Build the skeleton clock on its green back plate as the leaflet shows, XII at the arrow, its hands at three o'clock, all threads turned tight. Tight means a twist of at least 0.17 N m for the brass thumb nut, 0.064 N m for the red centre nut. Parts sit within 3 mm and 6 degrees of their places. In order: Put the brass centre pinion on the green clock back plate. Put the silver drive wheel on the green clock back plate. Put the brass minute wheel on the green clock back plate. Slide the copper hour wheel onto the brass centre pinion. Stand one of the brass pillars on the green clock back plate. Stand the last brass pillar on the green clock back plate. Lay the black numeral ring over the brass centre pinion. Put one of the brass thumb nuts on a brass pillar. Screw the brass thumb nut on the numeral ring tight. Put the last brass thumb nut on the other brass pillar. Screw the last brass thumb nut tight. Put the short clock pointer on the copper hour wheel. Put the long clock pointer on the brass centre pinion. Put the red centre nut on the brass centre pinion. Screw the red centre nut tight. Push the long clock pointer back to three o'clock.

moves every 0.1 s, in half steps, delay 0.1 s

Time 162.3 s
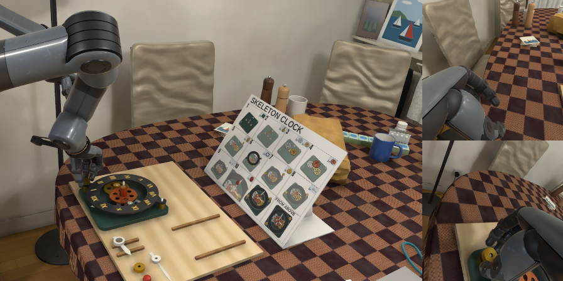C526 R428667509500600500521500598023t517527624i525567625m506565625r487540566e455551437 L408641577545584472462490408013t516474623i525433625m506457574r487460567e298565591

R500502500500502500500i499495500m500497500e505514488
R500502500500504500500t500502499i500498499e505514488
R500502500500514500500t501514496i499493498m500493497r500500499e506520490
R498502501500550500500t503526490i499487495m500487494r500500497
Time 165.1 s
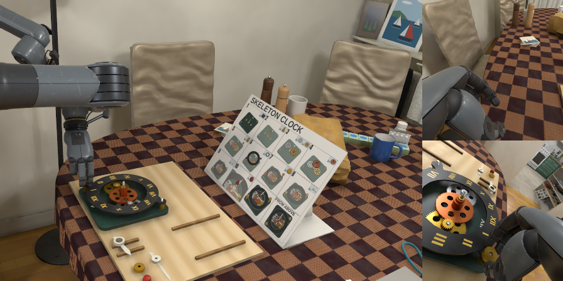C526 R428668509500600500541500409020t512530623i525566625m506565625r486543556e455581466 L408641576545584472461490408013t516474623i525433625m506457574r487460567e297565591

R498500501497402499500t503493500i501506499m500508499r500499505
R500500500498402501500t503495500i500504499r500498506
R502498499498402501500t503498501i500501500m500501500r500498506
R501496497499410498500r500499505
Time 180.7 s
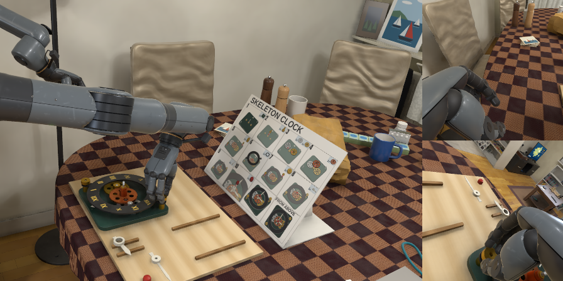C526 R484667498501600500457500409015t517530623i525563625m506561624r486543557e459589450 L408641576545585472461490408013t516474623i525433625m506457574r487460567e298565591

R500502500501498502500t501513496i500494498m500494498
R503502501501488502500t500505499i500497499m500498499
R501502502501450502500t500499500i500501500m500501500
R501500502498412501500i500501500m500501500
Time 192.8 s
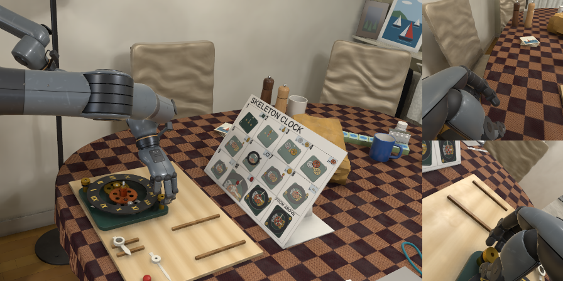C526 R484668499500600500568500427029t516524623i526569624m506570624r487541560e460576440 L408641577545584472461490408013t516474623i525433625m506457574r487460567e297566591

R497500499498392501500
R498500497497390502500r500500503
R498500497498392501500r500500502
R499500498499394503500e478476427
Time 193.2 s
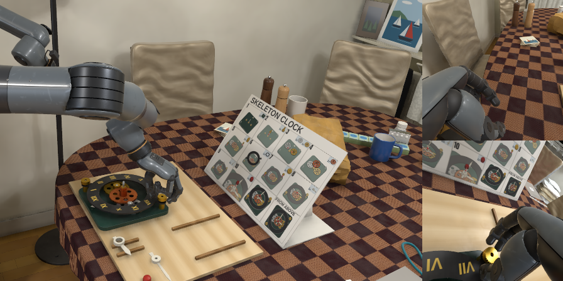C526 R483668498500600499600500500032t516523623i526571625m506570625r487540566e458569424 L408641576545584471461490408013t516474623i525433625m506457574r487460567e297566591

R501500497499410503500
R502500496501428502500e486478471
R501502497499436503500
R504496500501454502500
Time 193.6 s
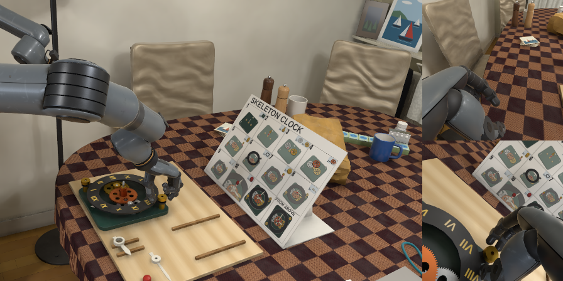C526 R483668498500600499577500564032t516523623i526571625m506570625r487540567e454564413 L408641576545584472461490408013t516474623i525433625m506457574r487460567e297565591

R507496500503480501500
hold
hold
Ri500499500
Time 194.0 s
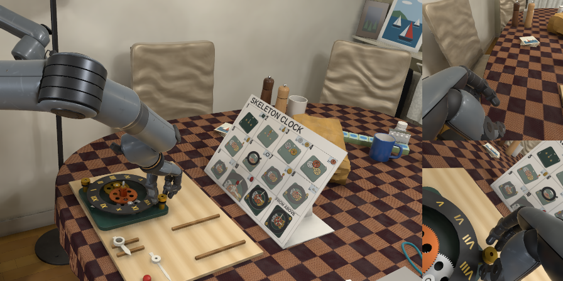C526 R483667498500600500561500579032t516523623i526571625m506570625r487540567e453562412 L408641576545584472461490408013t516474623i525433625m506457574r487460567e297566591

Rt501504500i500495500m500495500
R500500500500502500500
Rt500504500i499495500m500495500
R500500500500502500500t500503500i499495500m500495500
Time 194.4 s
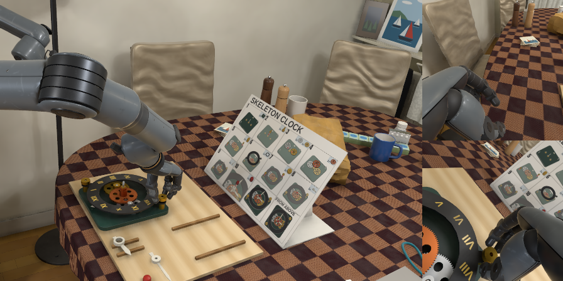C526 R483667498500600500562500578024t517526623i525566625m506566625r487540567e454563412 L408641576545584472461490408013t516474623i525433625m506457574r487460567e297566591

R500500500500504500500t500503500i499495500m500495500
R500502500500512500500t500503501i499494500m500499500
R497502499500540500500t500499500i500498499m500499499
R497502499500568500500t501505498i500497498m500496498r500500499
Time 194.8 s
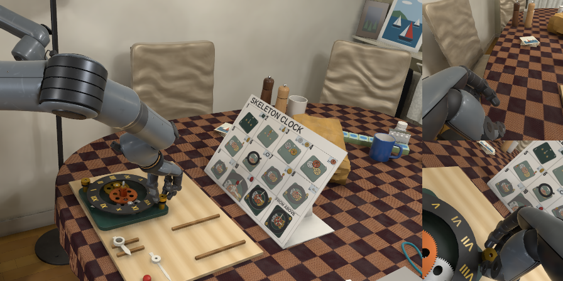C526 R483667498500600500568500573019t517528624i525563625m506564625r487540567e454563412 L408641576545584472462490408013t516474623i525433625m506457574r487460567e297566591

R500502500502586499500t501511496i499493497m500492497r500500497
R502500499501600497500t501514496i499492498m500490497
R500498500501608497500r500500497
R500498500501612497500m500492497r500500497
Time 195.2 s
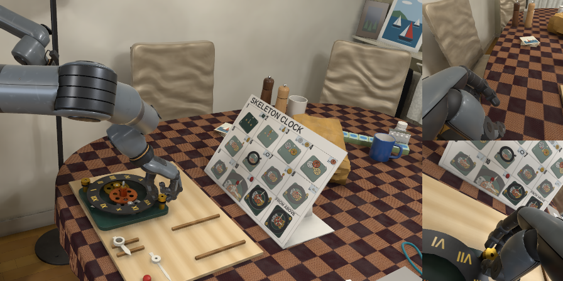C526 R483668499499600501599500515016t517530623i525562624m506563625r487540564e457567419 L408641576545585472462490408013t516474623i525433625m506457574r487460567e297566591

R500500500501610497500r500500497e515528589
R500500500500610500500r500500497
R500498500500610500500r500500497
R500498500502608499500
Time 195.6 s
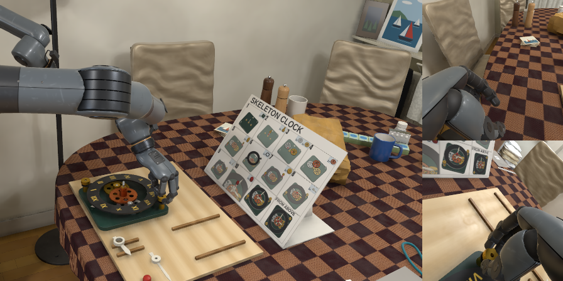C526 R484668498500600500578501437016t517530623i525561625m506563625r487540560e460573436 L408641577545585472462490408013t516474623i525433625m506457574r487460567e297566591

R500500500502608499500r500501498
R500498500502608499500
R500498500502608499500
R500500500502606499500r500501498
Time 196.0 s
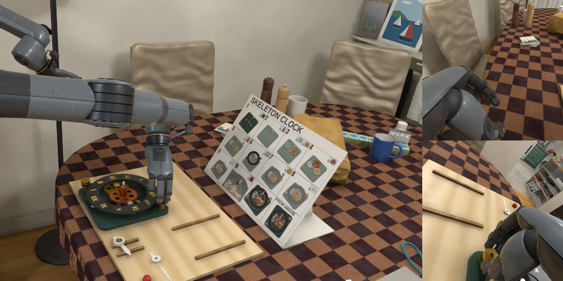C526 R484668498500600500506500400016t517530623i525561625m506563625r487541558e460583447 L408641576545585472461490408013t516474623i525433625m506457574r487460567e297566591

R500498500502586499500
R500498500501544497500
R498498501501512497500
hold
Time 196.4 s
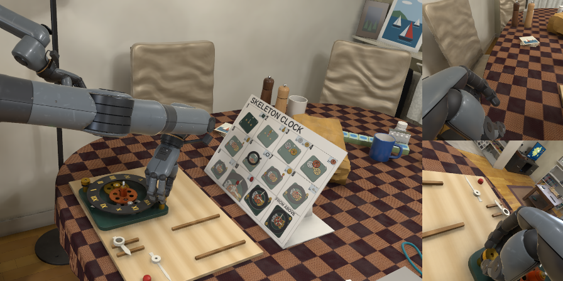C526 R484668498500600500457500409016t516530623i525561625m506563625r486542556e459589450 L408641576545585472461490408013t516474623i525433625m506457574r487460567e297566591

hold
R499500503500496500500t501507498i500496498m500496498
R499500503500488500500t500501500i500499500m500499500
R499498503500450500500t500499500i500501500m500501500
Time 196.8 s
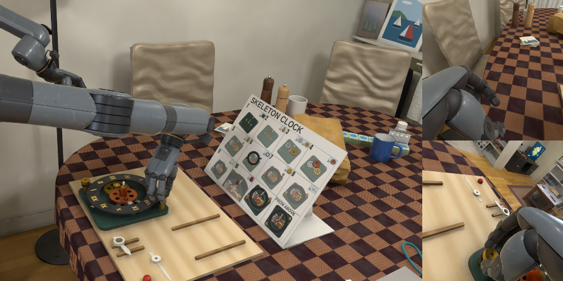C526 R484668498500600499458500409016t517530623i525562624m506564625r486542556e459590450 L408641576545585472461490408013t516474623i525433625m506457574r487460567e297566591

R498498501499410503500t500498500i500501500m500501500
R498500501498390501500t499498500i500501500m500502500
R500500500498388501500t499497500i500501500m500502500
R500500500498388501500t500495500i501506499m500506499r500499503
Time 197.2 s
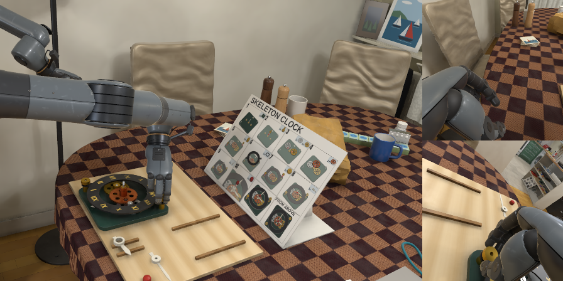C526 R484668499500600500521500402022t517528623i525566625m506566625r486542556e460584448 L408641577545584472462490408013t516474623i525433625m506457574r487460567e297566591

R500500500498388501500t500496500i501506499r500498506
R497500499497390499500i500504500m500503500r500498508
R497498499497390499500
R497498499498390501500r500500504e491462429
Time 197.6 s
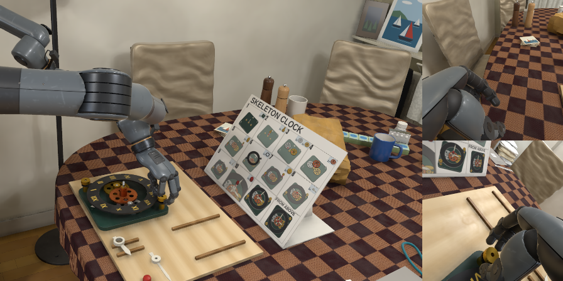C526 R483668499500600500587500451031t516524623i526571625m506571624r487540563e460575437 L408641577545584471461490408013t516474623i525433625m506457574r487460567e297566591

R498500497497392502500t500500501
R498500497498390501500r500500502
R500500496499392503500
R500498496499410503500
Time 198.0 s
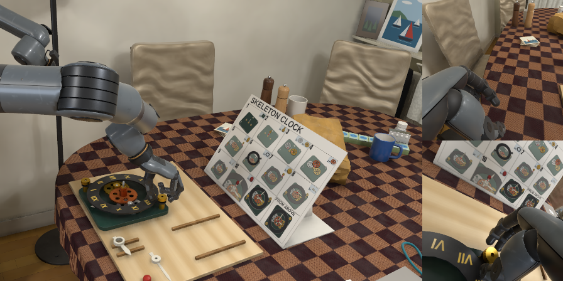C526 R483668498500600499595500530031t516523624i526570625m506571625r487540566e457568420 L408641576545584471461490408013t516474623i525433625m506457574r487460567e297565591

R501498497501426502500e484478470
R502500499501434502500
R504498500501454502500
R506498499503480501500
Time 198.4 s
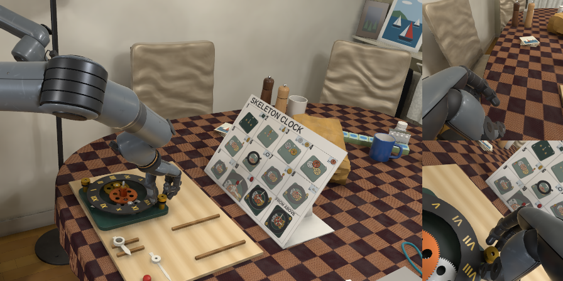C526 R483667498500600499565500576031t516524624i526570625m506571625r487540567e454563412 L408641576545584472461490408013t516474623i525433625m506457574r487460567e297565591

hold
hold
Rt500502500i500499500m500499500
Rt500506500i499494500m500495500
Rm500495500
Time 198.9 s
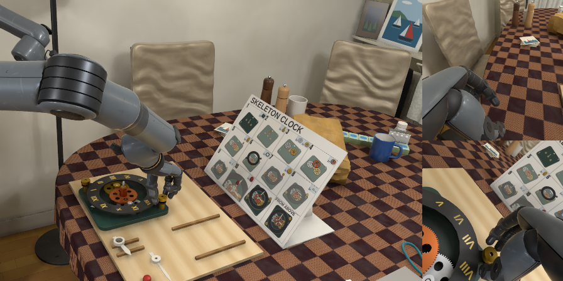C526 R483667498500600500562500579030t516524624i526570625m506570625r487540567e454563412 L408641576545584472461490408013t516474623i525433625m506457574r487460567e297565591

R500500500500502500500t500505500i499494500m500494500
R500500500500504500500t500505500i499494500m500494500
R500500500500504500500t500500499i500499500m500494500
R500502500498510501500t501503499i500497499m500499499
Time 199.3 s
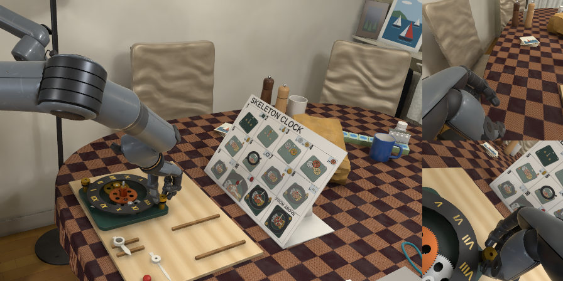C526 R483667498500600500563500578019t516529624i525565625m506564625r487540567e454563412 L408641576545584472462490408013t516474623i525433625m506457574r487460567e297565591

R497504499498538501500t501509497i500495498m500497498r500500499
R498502501500568500500t502515496i499492498m500495497r500500497
R499500503501588497500t502518495i499490497m500492497
R501500502501600497500r500500497
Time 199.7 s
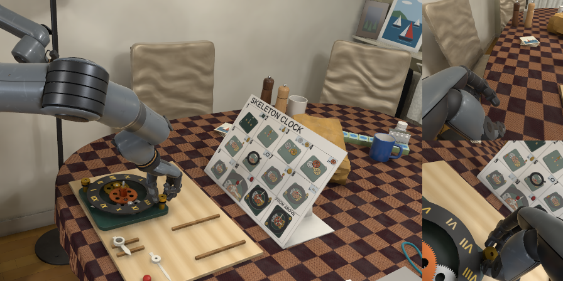C526 R483668498499600500581501558017t516530623i525564625m506563625r487540566e455565413 L408641576545585472462490408013t516474623i525433625m506457574r487460567e297565591

R501500502502608496500r500500497
R501498502501612497500t503516495r500500497e520526586
R501498502501612497500t504517495r500500497
R502498503501610497500
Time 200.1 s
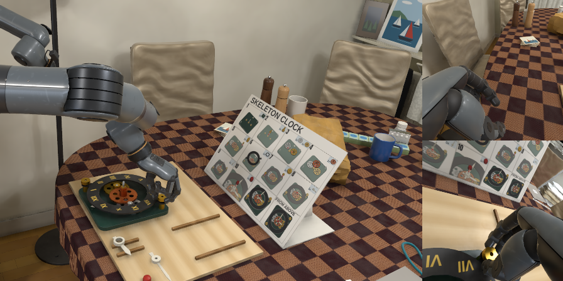C526 R483668498500600501599501484016t515530623i525563625m506562624r487540562e459570427 L408641576545585472462490408013t516474623i525433625m506457574r487460567e297565591

R503498501502610499500r500501497
R503498501502610499500
R503498501502610499500
R503498501502610499500r500501499
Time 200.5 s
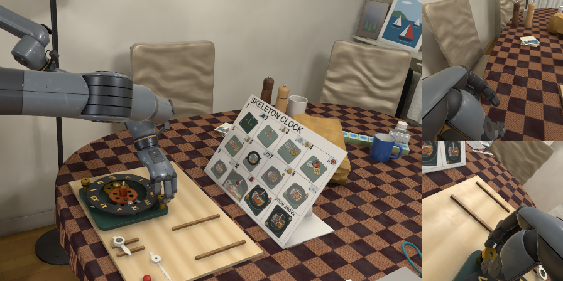C526 R483668498500600501556501417016t516530623i525563625m506562625r487541558e460579442 L408641576545585472462490408013t516474623i525433625m506457574r487460567e297566591

R503498501502610499500
R502498499502612499500
R502498499502590499500r500501499
R502498499500546500500
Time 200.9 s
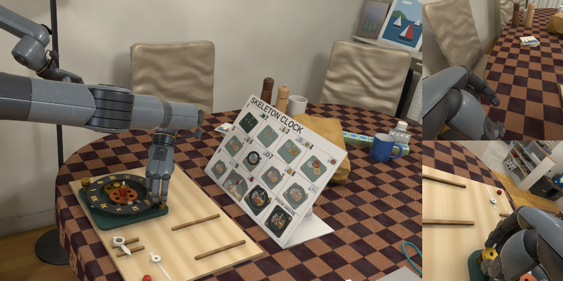C526 R484668498500600500477500403016t516530623i525563625m506562625r487542557e459588449 L408641576545585472462490408013t516474623i525433625m506457574r487460567e297565591

hold
hold
hold
hold
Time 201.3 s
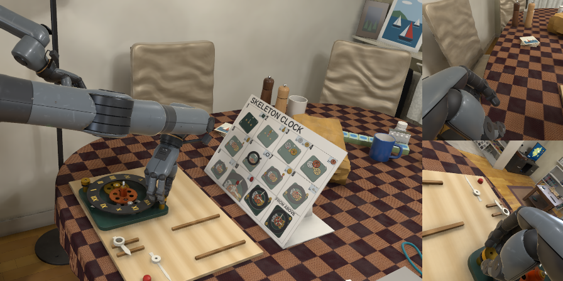C526 R484668498500600499458499409016t516530623i525563625m506562625r486543556e459590450 L408641577545584472462490408013t516474623i525433625m506457574r487460567e297566591

Rt503513497i499492498m500494498
R500498500500490500500t501505499i500497499m500498499
R501500502500452500500t500499500i500501500m500501500
R501500502500412500500t500499500i500501500
R500498500498394501500t500498500i500501500m500502500
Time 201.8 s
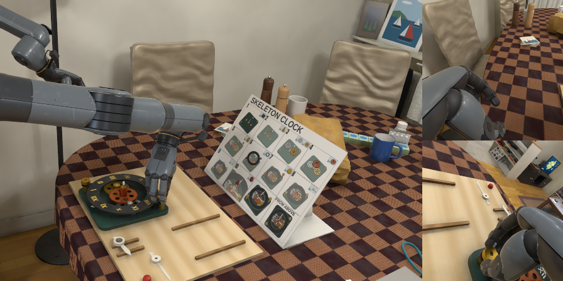C526 R484668498500600500481500402019t516529624i525565625m506564625r486543556e459588450 L408641576545584472461490408013t516474623i525433625m506457574r487460567e297565591

R498500501497390502500t500498500i500502500m500502500e507452473
R498500501497390502500t500495500i500505500m500505500r500500501
R497500499498392501500t500495500m500506500r500499505
R497500499498390501500m500504500r500497506
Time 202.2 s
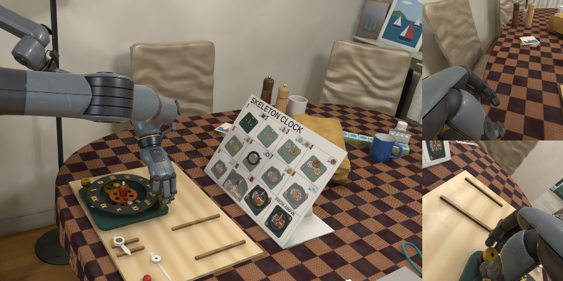C526 R484668499500600500560500420026t516526624i525568625m506568625r486543557e460579444 L408641577545584471461490408013t516474623i525433625m506457574r487460567e297565591

R496500498498390501500r500498507
R498500497498392501500t501500500r500499505
R499498498498392501500r500500504
R499498498499392503500
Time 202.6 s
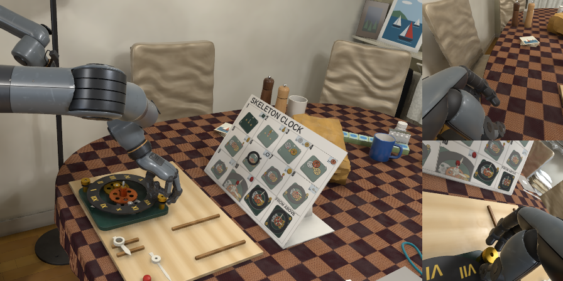C526 R483668498500600500599500490031t517523624i526570625m506571625r487540565e459571429 L408641576545584471461490408013t516474623i525433625m506457574r487460567e297565591

R498500497499394503500
R501500497498410501500e481476451
R502500496499428503500
R502500499499436503500e490480483
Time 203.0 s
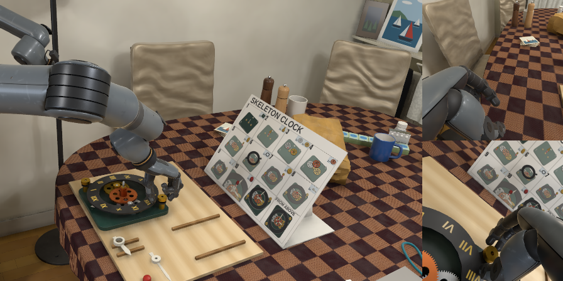C526 R483668498500600499580500559031t517523624i526570625m506571625r487540567e455566414 L408641576545584472461490408013t516474623i525433625m506457574r487460567e297565591

R504498500501454502500
R507498500503480501500
hold
hold
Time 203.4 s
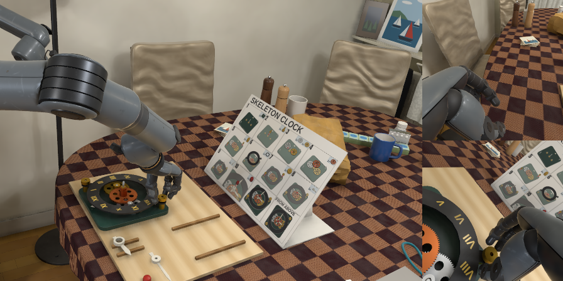C526 R483667498500600500561500579031t517523624i526570625m506571625r487540567e454563412 L408641576545584472461490408013t516474623i525433625m506457574r487460567e297565591

Rt500501500i500497500m500499500
Rt500505500i499493500m500494500
Rt500505500
R500500500500502500500t500505500i499492500m500494500
R500500500500504500500t500504500i500497499m500494500
